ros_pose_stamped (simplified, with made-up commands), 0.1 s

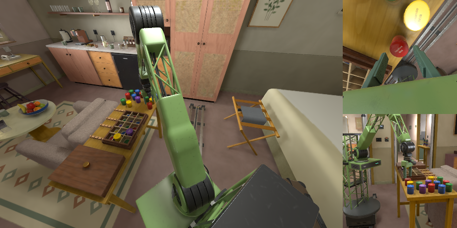R 823 -185 78, 0 0 -100, -8 -100 0, 64. Base. Camera 6 147 754, 58 -42 -70, -59 -81 0
pose: {position: {x: 0.8233, y: -0.1848, z: 0.0780}, orientation: {x: -0.999, y: 0.040, z: 0.000, w: 0.000}}
gripper: {position: 0.0641}
base: {forward: 0.0000, left: 0.0000, turn_left: 0.000}

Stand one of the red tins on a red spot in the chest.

pose: {position: {x: 0.8239, y: -0.1840, z: 0.0649}, orientation: {x: -0.999, y: 0.041, z: -0.001, w: 0.000}}
